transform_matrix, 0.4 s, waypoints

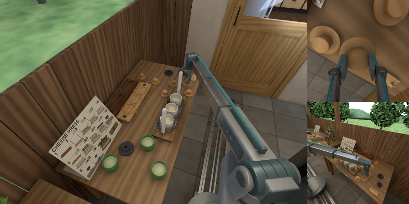R 471 -839 90, 0 0 -100, 64 -77 0, 38. Base. Camera 329 331 1030, 25 -64 -73, -93 -36 -1
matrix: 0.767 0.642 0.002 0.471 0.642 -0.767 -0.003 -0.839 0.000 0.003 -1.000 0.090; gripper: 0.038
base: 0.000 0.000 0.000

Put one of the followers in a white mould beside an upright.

matrix: 0.767 0.642 0.003 0.534 0.642 -0.767 -0.001 -0.763 0.002 0.003 -1.000 0.144; gripper: 0.000
